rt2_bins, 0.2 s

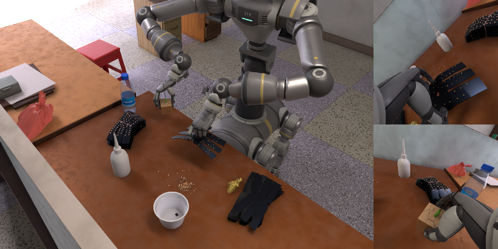R 523 -171 855, 27 32 -91, 77 -64 0, 42, tips 13 11 104, 18 66 105, 3 65 106, -11 65 102, -24 61 92. L 622 81 889, -1 1 -100, -98 18 1, 39, tips 13 -4 96, 12 -75 96, 5 -37 54, -8 -35 48, -18 -34 44. Camera 1325 572 1687, -60 -47 -65, -61 79 0

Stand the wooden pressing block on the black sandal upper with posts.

0 128 128 128 128 128 128 170 128 128 128 128 128 128 128 128 128 128 128 128 128 128 128 125 106 104 129 128 109 179 128 128 128 128 128 128 128 128 128 128 128 128 128 128 128
